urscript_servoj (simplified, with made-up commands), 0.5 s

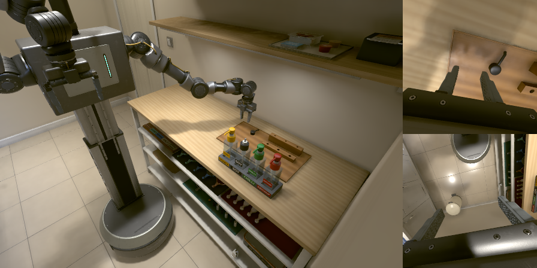R joints 153 13 -121 125 -42 42 -157, 369 -103 512, 1 0 -100, 0 100 0, 110. L joints 27 37 55 48 -48 -94 -103, 397 732 85, 1 0 -100, 100 3 1, 44. Torso joints 931. Base. Camera 1053 -192 819, -60 51 -61, 66 75 -2
right: servoj([2.6647, 0.2308, -2.1193, 2.1744, -0.7403, 0.7388, -2.7478])
right: rq_move(0)
left: servoj([0.4634, 0.6430, 0.9523, 0.8453, -0.8369, -1.6368, -1.7900])
left: rq_move(152)
set_torso([0.931])
set_base([0.000, 0.000, 0.0000])

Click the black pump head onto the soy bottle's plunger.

right: servoj([2.6746, 0.2371, -2.1086, 2.1917, -0.7370, 0.7386, -2.7303])
left: servoj([0.4588, 0.6347, 0.9800, 0.8688, -0.8559, -1.6562, -1.7889])
set_base([0.072, 0.000, -0.0002])
